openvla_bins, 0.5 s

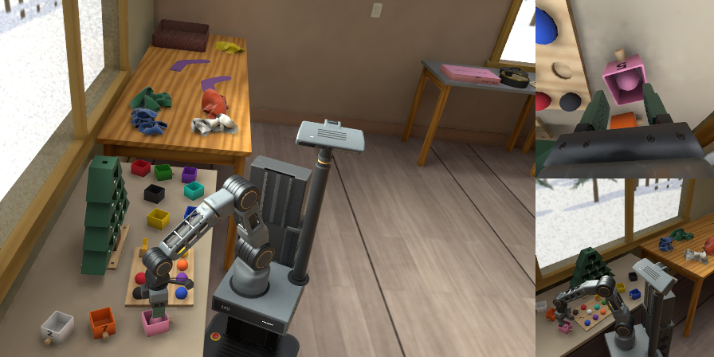R -358 414 1514, -13 85 51, 35 52 -78, 53. Base. Camera 1261, 13 -85 -51

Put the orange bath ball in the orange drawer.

141 84 197 128 128 128 144 128 128 128
